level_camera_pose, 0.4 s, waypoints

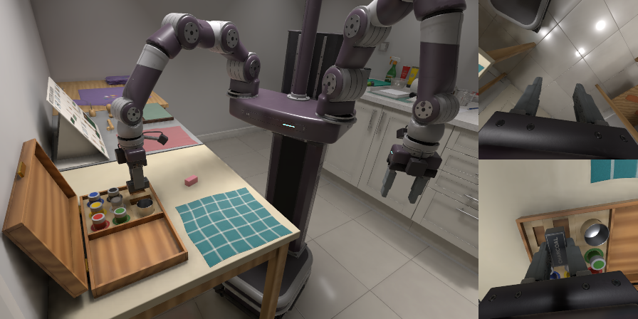R -289 450 674, 0 100 1, 55 1 -83, 29. L 428 363 543, 0 100 1, 94 0 -34, 54. Base. Camera 532, 3 47 88, 100 -6 0
R428613419500600501555501417029 L607591386500600501594500466054 B500500500

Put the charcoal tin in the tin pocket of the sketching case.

R429620417500600501553501415023
